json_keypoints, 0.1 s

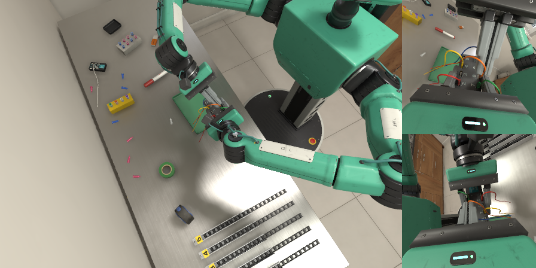R 537 -21 269, -28 67 -69, 90 -7 -43, 2. L 533 -28 219, -29 -84 -46, -90 7 43, 50. Base. Camera 782 293 988, -18 -33 -93, -82 57 -4
{"right": {"points": [570.6, -100.8, 351.6, 527.2, -20.2, 273.3, 547.0, -21.8, 263.7]}, "left": {"points": [567.6, 72.9, 274.4, 501.6, -25.5, 234.4, 564.3, -30.6, 204.4]}, "base": [0.0, 0.0, 0.000]}

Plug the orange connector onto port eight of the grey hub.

{"right": {"points": [568.9, -100.6, 349.2, 526.4, -20.9, 269.5, 544.6, -22.5, 260.8]}, "left": {"points": [567.6, 72.8, 274.6, 506.3, -25.9, 232.4, 559.9, -30.3, 206.7]}}
